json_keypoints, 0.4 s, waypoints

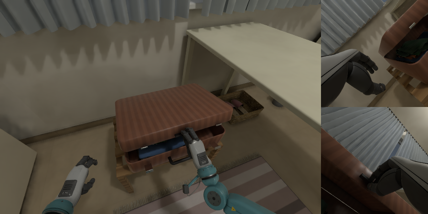R 540 -184 613, 94 8 -32, 32 2 95, 3, tips 16 39 123, 21 57 124, 4 57 124. L 491 178 582, 49 -9 -87, -85 17 -50, 42, tips 15 -18 124, 21 -75 126, 4 -75 126. Base. Head -14 47. Camera 280 -19 1089, 66 -17 -73, -24 -97 0
{"right": {"points": [426.5, -193.8, 651.1, 536.1, -184.5, 602.0, 543.5, -184.0, 623.8], "thumb": [15.8, 39.0, 123.2], "index": [21.2, 56.5, 124.3], "middle": [3.8, 57.4, 123.7]}, "left": {"points": [432.8, 189.1, 686.5, 464.9, 182.9, 567.0, 517.5, 172.6, 597.6], "thumb": [15.0, -18.4, 124.5], "index": [20.8, -74.6, 125.8], "middle": [4.0, -75.5, 125.7]}, "base": [0.0, 0.0, 0.000], "head": [-0.244, 0.819]}

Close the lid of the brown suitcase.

{"right": {"points": [415.6, -195.6, 594.3, 530.6, -186.6, 559.8, 534.7, -186.3, 579.4], "thumb": [18.1, 54.3, 117.6], "index": [20.3, 45.4, 119.9], "middle": [4.1, 53.6, 122.1]}, "left": {"points": [432.8, 189.2, 686.2, 464.8, 182.9, 566.6, 517.5, 172.7, 597.2], "thumb": [14.9, -18.7, 124.4], "middle": [4.0, -76.2, 125.7]}, "base": [-0.1, 0.0, 0.000], "head": [-0.244, 0.820]}
